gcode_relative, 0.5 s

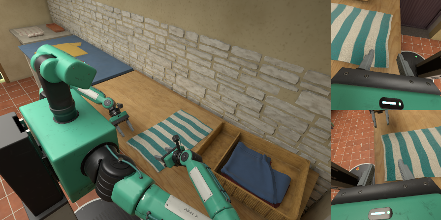R 373 -148 148, 2 83 -56, 100 0 3, 60. L 371 145 80, 1 -83 -56, -100 1 -3, 57. Base. Camera -73 -588 915, 57 55 -62, 72 -70 4

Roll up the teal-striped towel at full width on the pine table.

T1 G91 G1 X2.5 Y7.0 Z-42.4
T2 G91 G1 X3.5 Y-3.7 Z-19.6 A-0.2 B-0.1 C0.0 S60.3
